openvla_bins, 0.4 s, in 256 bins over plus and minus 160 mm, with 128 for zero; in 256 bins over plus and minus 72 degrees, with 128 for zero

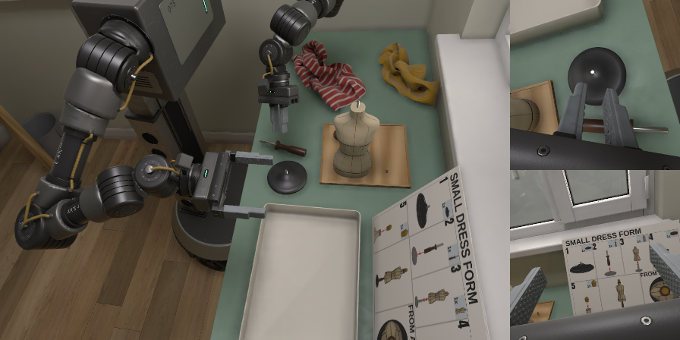R 15 29 704, 99 7 -14, -14 80 -59, 110. L 71 -119 1070, 7 94 33, -74 -17 65, 19. Camera 1745, -14 -58 -80

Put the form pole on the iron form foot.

128 128 128 128 128 128 255 117 123 161 145 172 145 65
